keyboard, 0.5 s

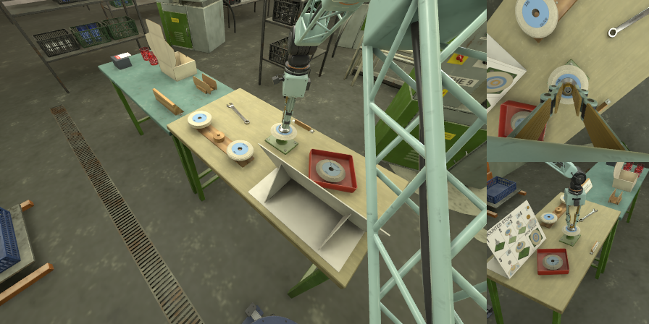R 198 584 728, 0 100 0, 14 0 99, 28. Camera 725, 0 77 64, 100 0 0

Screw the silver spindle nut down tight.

> w1 q44
